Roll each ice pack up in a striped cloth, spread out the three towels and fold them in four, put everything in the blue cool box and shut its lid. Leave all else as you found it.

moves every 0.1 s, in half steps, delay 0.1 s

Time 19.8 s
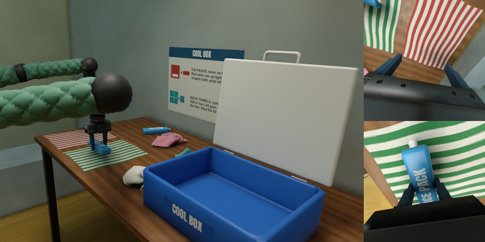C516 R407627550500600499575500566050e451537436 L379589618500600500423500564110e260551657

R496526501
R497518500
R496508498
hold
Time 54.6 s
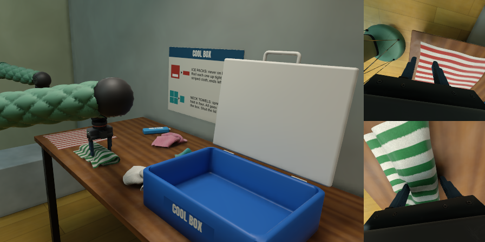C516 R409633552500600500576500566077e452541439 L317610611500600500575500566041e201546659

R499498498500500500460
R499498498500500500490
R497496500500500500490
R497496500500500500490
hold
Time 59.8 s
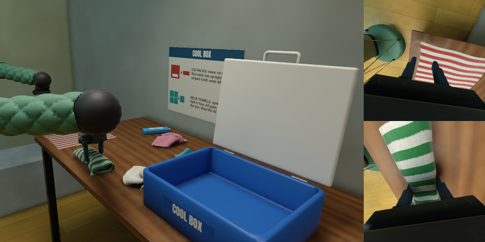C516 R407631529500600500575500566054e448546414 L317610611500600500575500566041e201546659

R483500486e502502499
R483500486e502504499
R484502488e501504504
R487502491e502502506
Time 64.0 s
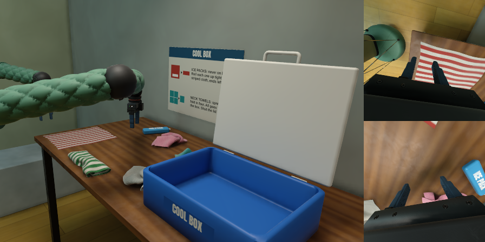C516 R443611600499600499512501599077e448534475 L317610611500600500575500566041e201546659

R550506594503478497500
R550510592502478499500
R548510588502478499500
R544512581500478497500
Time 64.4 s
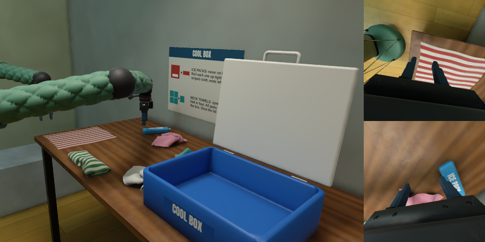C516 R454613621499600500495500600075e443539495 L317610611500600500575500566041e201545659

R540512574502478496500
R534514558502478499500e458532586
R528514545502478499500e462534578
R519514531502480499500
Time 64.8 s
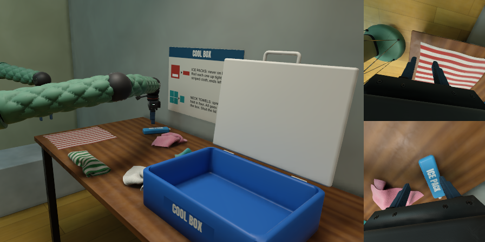C516 R462616637499600499479500598075e436544513 L317610611500600500575500566041e201545659

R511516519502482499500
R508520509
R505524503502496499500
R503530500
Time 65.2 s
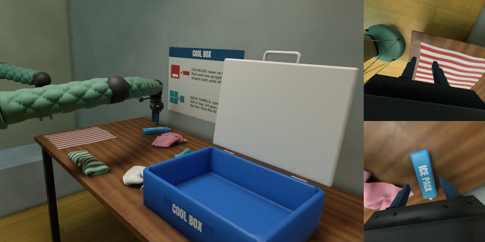C516 R465620642499600500467500595075e433548520 L317610611500600500575500566041e201545659

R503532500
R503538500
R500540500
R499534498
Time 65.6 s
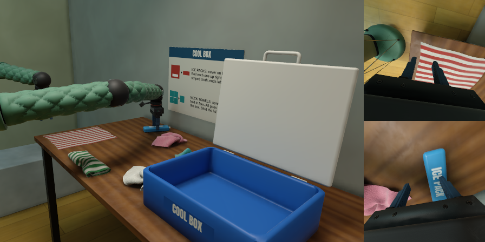C516 R466627643500600500467500594075e433553521 L317610611500600500575500566041e201545659

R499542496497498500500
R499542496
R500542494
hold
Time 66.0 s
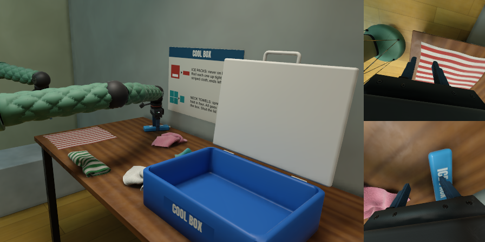C516 R466628644499600504467496594074e433554521 L317610610500600500575500566041e201546659

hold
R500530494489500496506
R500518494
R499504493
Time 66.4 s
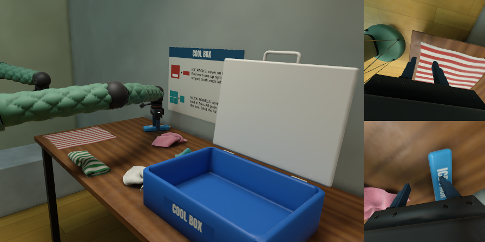C516 R466628644498600505466495594080e433555520 L317610611500600500575500566041e202546659

R499490490
R498478491
R498466491
R498470494
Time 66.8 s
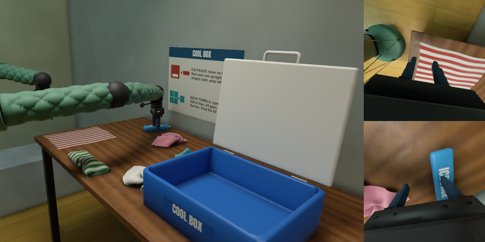C516 R466627644499600501466499594080e433553521 L317610611500600500575500566041e201546659

hold
hold
hold
hold
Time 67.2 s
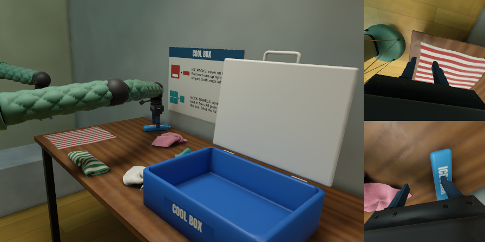C516 R466623643500600500466500594080e432551521 L317610611500600500575500566041e201545659

R499496496
R499496498
R497496503
R497498508
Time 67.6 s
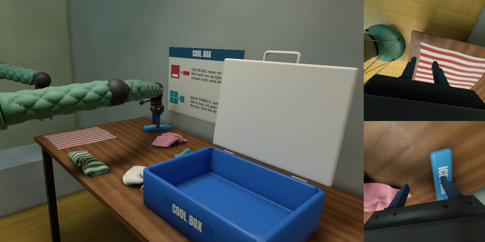C516 R466623644500600500466500594080e432551521 L317610611500600500575500566041e201545659

R496496514
R496496517
R494496518
R493498517
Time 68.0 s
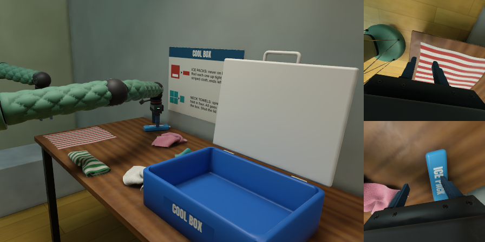C516 R465623647500600500466500594080e430552525 L317610611500600500575500566041e201545659

R495496515
R496496517
R494496518
R495496515
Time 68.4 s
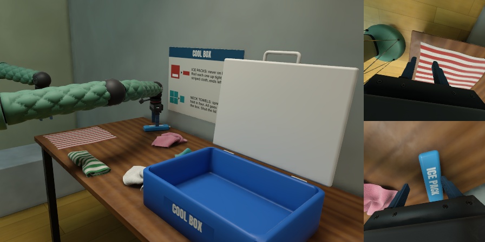C516 R464623651500600500466500594080e427553530 L317610611500600500575500566041e201545659

R495496510
R497498505
hold
hold
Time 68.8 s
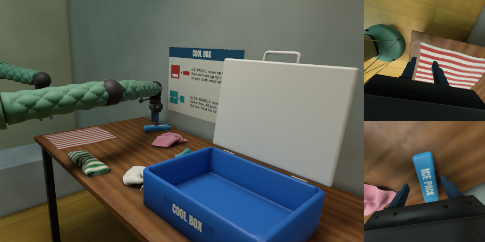C516 R463623654500600500466500594080e424554533 L317610611500600500575500566041e201545659

hold
R499500496
R499504496
R500510497
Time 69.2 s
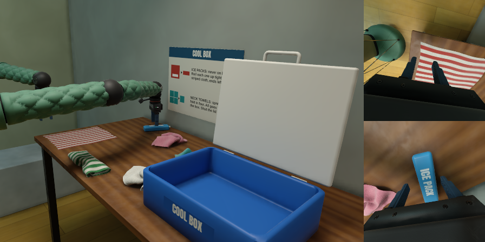C516 R463624654500600500466500594080e424554533 L317610611500600500575500566041e201545659

R500514497
R499516496
R499516496
R500514497
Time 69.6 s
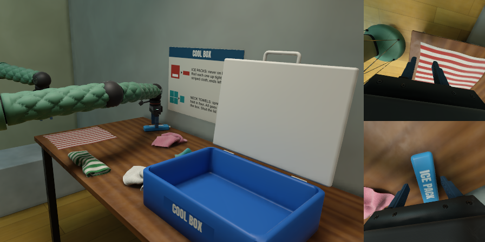C516 R463627655500600500466500594080e424556534 L317610611500600500575500566041e201545659

R500514497
R500514497
R499516496
R499512496503500500500
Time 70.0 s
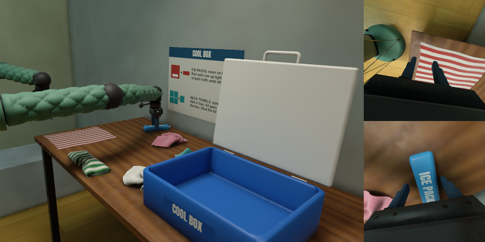C516 R463631655500600500466500594080e424558534 L317610611500600500575500566041e201545659

R499508496
hold
hold
hold
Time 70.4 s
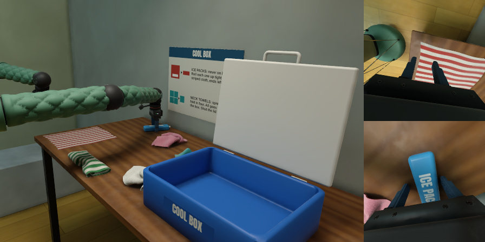C516 R463633655500600501466499594080e424559533 L317610611500600500575500566041e201545659

R500496497500500500460
R500498497500500500460
R499498496500500500460
R499496496500500500460
R499496496500500500490
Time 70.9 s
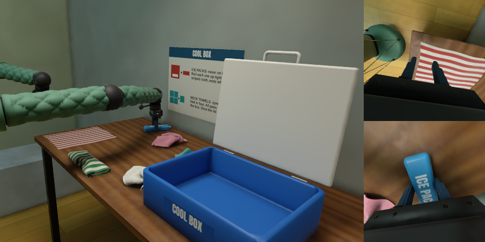C516 R463633655500600501466499594050e424559534 L317610611500600500575500566041e201545659

R499496496500500500490
R499496496500500500490
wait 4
R499486496
R499474496500502500500
R496460495500504500500e480492523
R489450494500504500500
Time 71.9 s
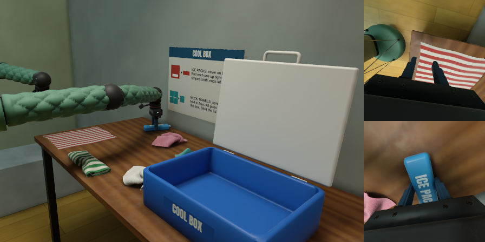C516 R463631655500600500467500594050e424558533 L317610611500600500575500566041e201545659

R486448493500504500500
R485460492500506500500
R482472492500508500500
R478478490500512500500
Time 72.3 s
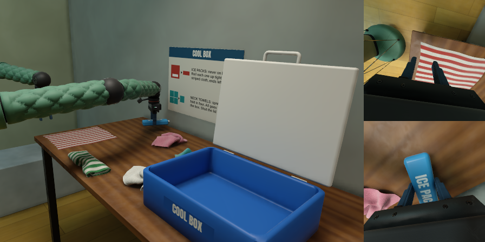C516 R461623654500600500470500595050e425552532 L317610611500600500575500566041e201545659

R468484485500516500500
R463486482500520500500
R455484478500520500500
R448484476500520500500
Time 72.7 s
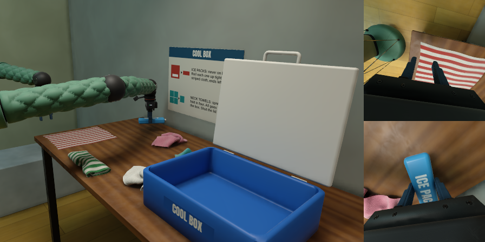C516 R455620652500600500481500598050e428548527 L317610611500600500575500566041e201545659

R440488473500520500500
R434490470500520500500
R430488468500520500500
R427488465501520502500e507486486
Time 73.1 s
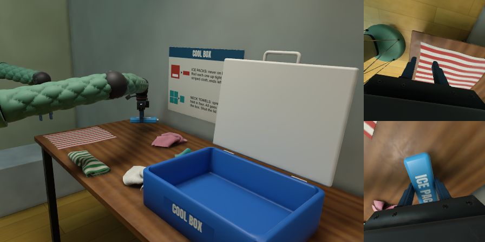C516 R442618647501600500496500600050e432543521 L317610611500600500575500566041e201545659

R425490465500520503500e504486489
R425490465498520501500e501486492
R419492464500520500500
R420492466500520500500
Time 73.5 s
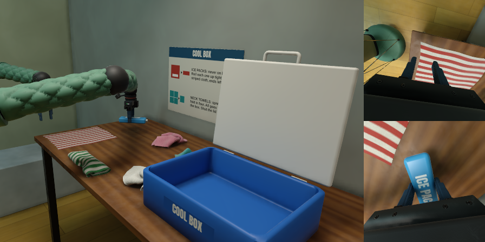C516 R427617640500600500511500599050e434537515 L317610611500600500575500566041e201545659

R425492465500520500500
R426496466498520501500
R427496468500520503500
R427496471501522502500e494490508
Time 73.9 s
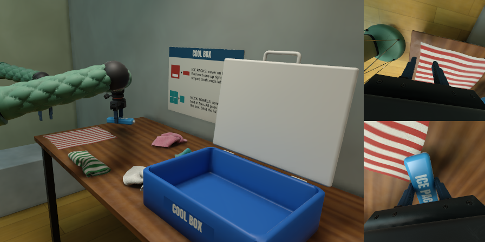C516 R410616633501600500526500597050e435533511 L317610611500600500575500566041e201545659

R422496467500522500500
R416496464500522500500
R412500462500520500500
R409502462500520500500e488490516
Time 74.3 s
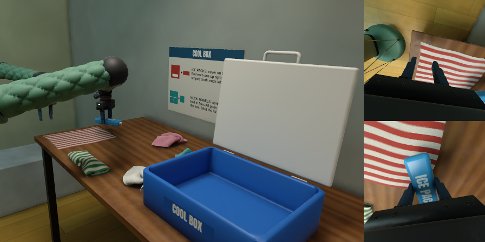C516 R394616627500600500541500591050e434529510 L317610611500600500575500566041e201545659

R409504462498522501500e484490522
R412502462498522501500e484490522
R416502464500522500500
R422504467500520500500
